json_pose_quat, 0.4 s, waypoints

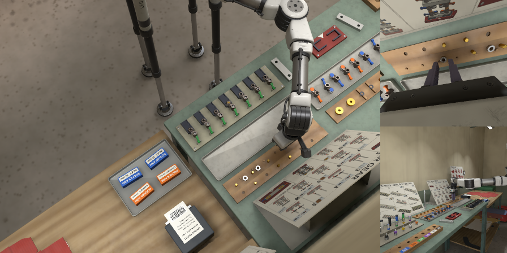R 828 89 895, -1 -1 -100, 22 -97 0, 24. Base. Camera 1161 -326 2236, -36 10 -93, 40 92 -5
{"arm": {"position": [0.828, 0.089, 0.895], "rotation": [0.002, 0.994, 0.112, -0.005], "gripper": 0.024}, "base": [0.000, 0.000, 0.000]}

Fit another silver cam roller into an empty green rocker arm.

{"arm": {"position": [0.827, 0.090, 0.894], "rotation": [0.002, 0.997, 0.075, -0.004], "gripper": 0.021}}
